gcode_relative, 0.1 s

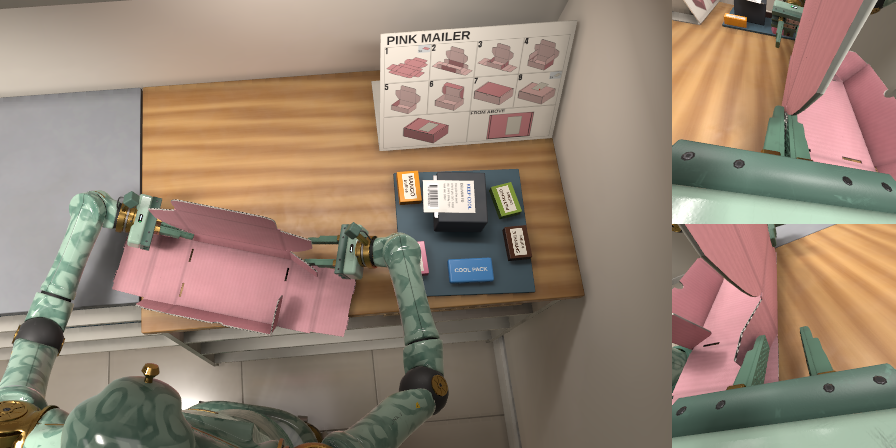R 520 -163 898, 1 90 -43, 100 -1 -1, 38. L 521 113 912, -3 -95 -30, -100 3 0, 2. Base. Camera 132 -261 2306, 31 4 -95, 14 -99 1

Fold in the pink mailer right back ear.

T1 G91 G1 X-3.3 Y8.7 Z0.0 A1.7 B0.1 C-0.1 S49.1
T2 G91 G1 X0.0 Y0.0 Z0.0 A0.0 B0.0 C0.0 S0.3
